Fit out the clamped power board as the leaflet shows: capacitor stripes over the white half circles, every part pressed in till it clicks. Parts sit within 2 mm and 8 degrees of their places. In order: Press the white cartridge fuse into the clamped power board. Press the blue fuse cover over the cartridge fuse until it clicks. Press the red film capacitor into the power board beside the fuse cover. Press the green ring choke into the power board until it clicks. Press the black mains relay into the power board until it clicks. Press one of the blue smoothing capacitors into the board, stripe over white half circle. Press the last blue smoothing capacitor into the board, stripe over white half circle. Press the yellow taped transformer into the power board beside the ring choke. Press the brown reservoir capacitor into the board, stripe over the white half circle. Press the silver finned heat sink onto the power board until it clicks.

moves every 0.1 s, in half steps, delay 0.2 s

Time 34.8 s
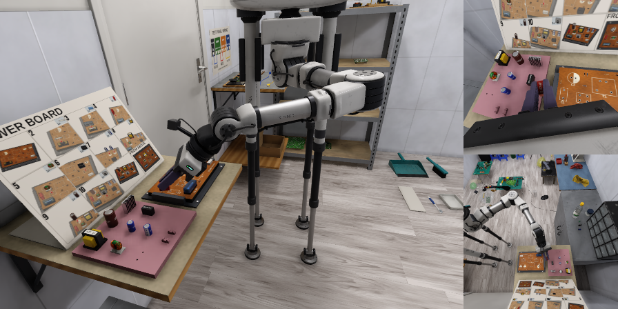C528 R449595388425566498498500600011e580549412

R505520530501532498500
R504520521500524500500
R501516513500514500500
R501510509500508500500
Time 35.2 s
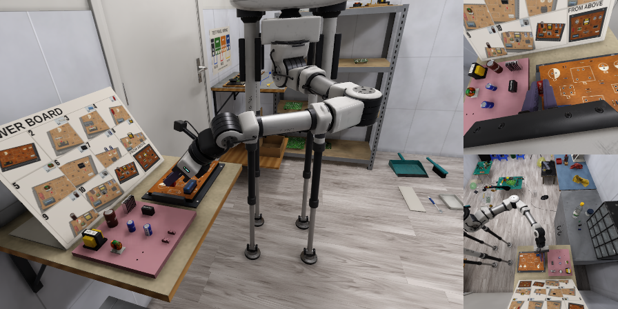C528 R450599397428567518524500597011e579558412

R500506504
hold
hold
hold
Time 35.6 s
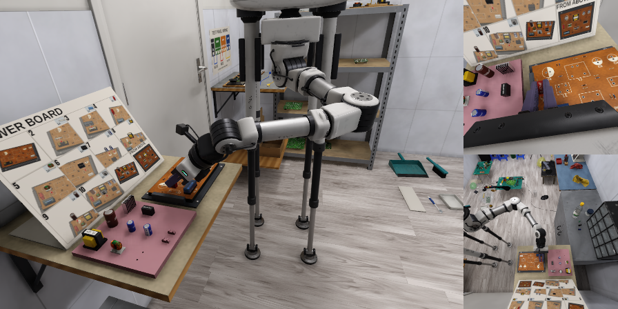C528 R450601399429566524532500595011e578561412

hold
R500506500
R500510500503498499500
R498510499
R498508499500500500500
R500508500
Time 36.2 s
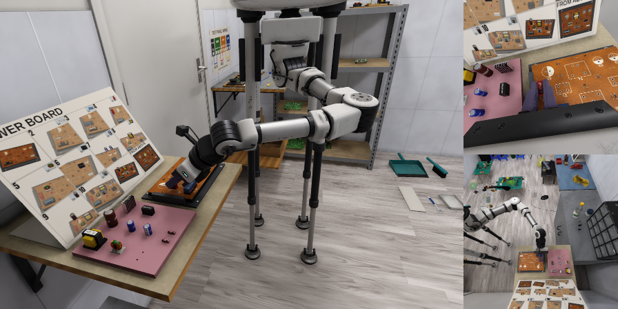C528 R450602399429566524531499595011e578562412

R500508500
R500510500
R500512500
R500514500
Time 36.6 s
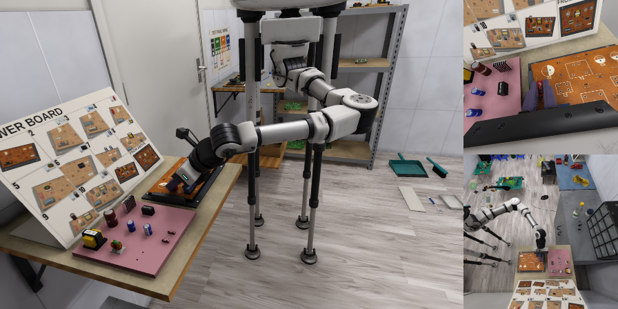C528 R450604399429566524531499595011e578563413

R500516500
R500518500
R500520500
R500518500
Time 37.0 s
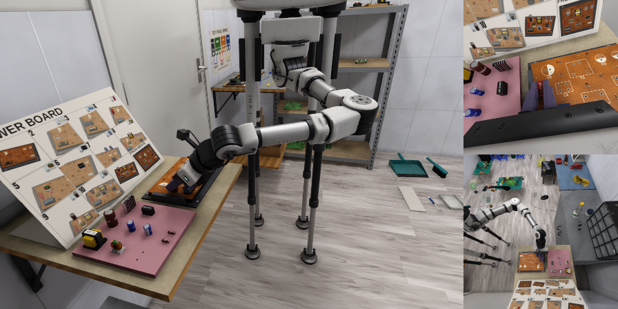C528 R450605399429566524531499595011e578564413

hold
R500512500
R500506500
R500502500
R500498500
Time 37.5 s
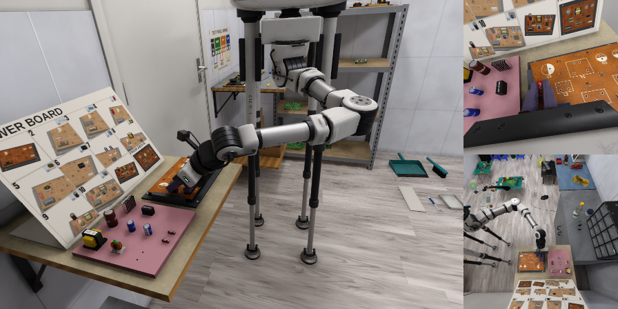C528 R450605399428566524531499595011e578564413

hold
hold
R500498500500500500510
R500498500500500500508
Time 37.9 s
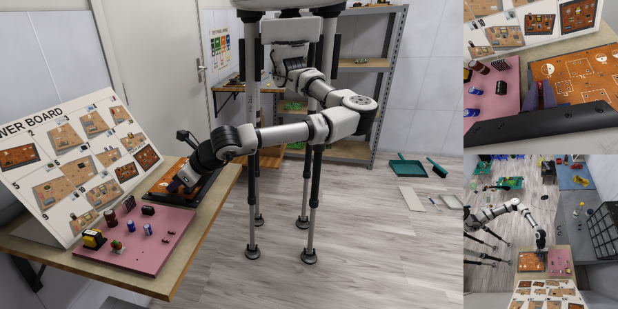C528 R450605399429566524531499595011e578563413

hold
hold
R500496500
R500488500
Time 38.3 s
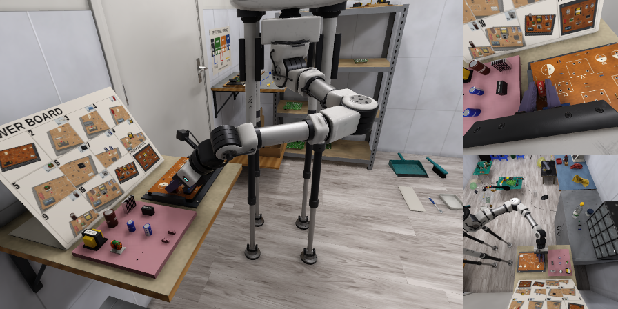C528 R450605399429566524531499595019e578563413

R499478497500496500500
R497468492500488500500
R494466484500480500500
R490468476500470500500
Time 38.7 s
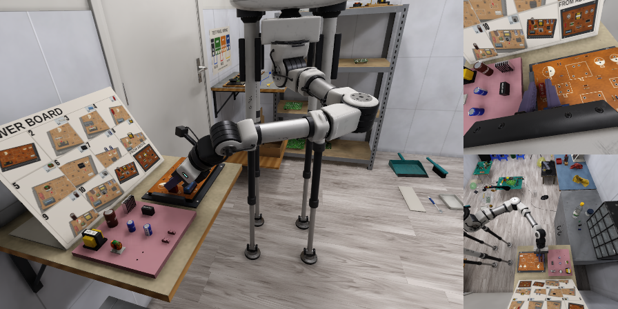C528 R450602398429566522529499596019e578562412

R486476466500464500500
R483484458500464500500
R480494455500464500522
R479498452497462501500
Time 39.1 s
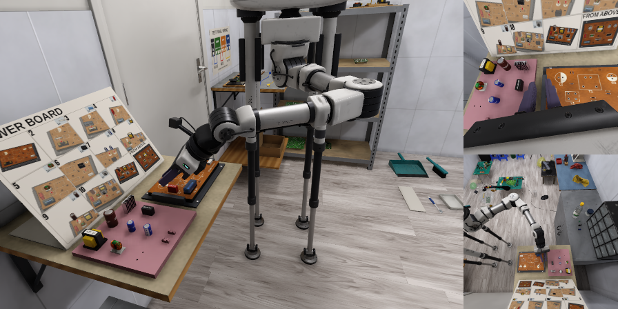C528 R448596392426567506506499600019e579552412

R481498453497462501500
R481498453500462500500
R481500453500462500500
R481500453500464500500
